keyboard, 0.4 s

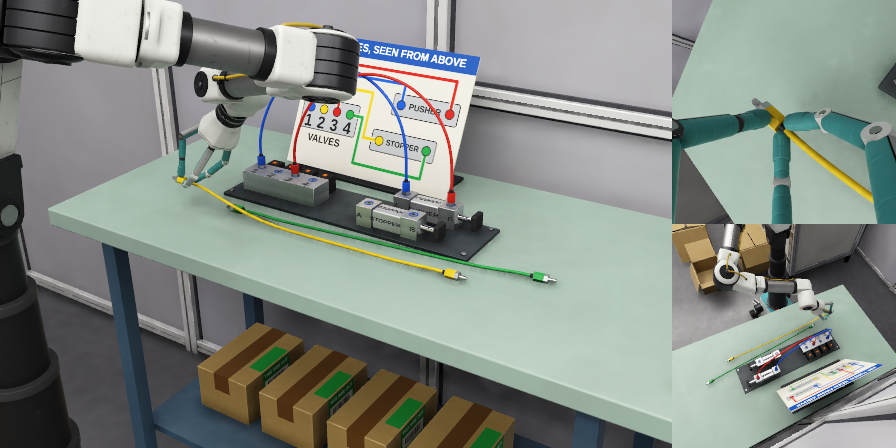R -327 704 1646, -52 78 34, 65 62 -44, 11, tips 0 -19 199, 8 2 199, -8 2 199. Base. Camera 759, -1 44 90, 100 3 0

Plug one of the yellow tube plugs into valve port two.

> d12 r19 s5 i1 q6 l10 x4
